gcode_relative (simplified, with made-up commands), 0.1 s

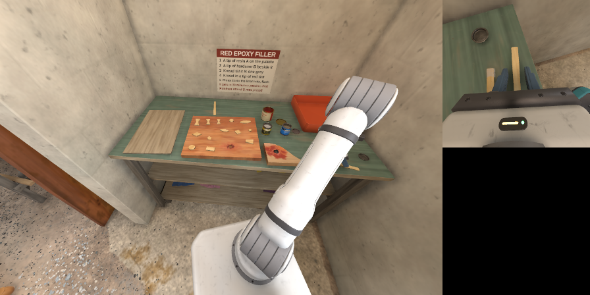R 321 -570 36, -33 -58 -75, -87 49 0, 35. Base. Camera 1 134 627, 67 -14 -73, -21 -98 0

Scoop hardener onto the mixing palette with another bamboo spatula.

G4 P0
